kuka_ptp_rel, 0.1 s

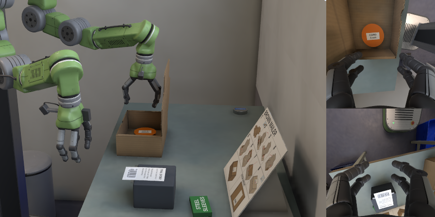R joints 34 -20 74 58 73 -154 -55, 412 -384 914, 0 14 -99, 0 99 14, 51, tips 18 -34 147, 18 34 146, -18 34 146, -18 -33 146. L joints -14 -22 88 36 51 -136 73, 458 99 899, -9 2 -100, -99 -15 8, 85, tips 18 50 146, 18 -50 147, -18 -50 147, -18 51 146. Torso joints 731. Base. Camera 951 -1560 1519, -22 91 -35, 97 24 0

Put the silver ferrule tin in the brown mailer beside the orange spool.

R: PTP_REL {A1 0.00, A2 0.12, A3 -0.10, A4 -0.06, A5 -0.03, A6 0.03, A7 -0.03}
R: GRIP(51.7)
L: PTP_REL {A1 4.20, A2 -0.51, A3 1.40, A4 -1.42, A5 1.88, A6 -2.61, A7 -2.38}
L: GRIP(85.1)
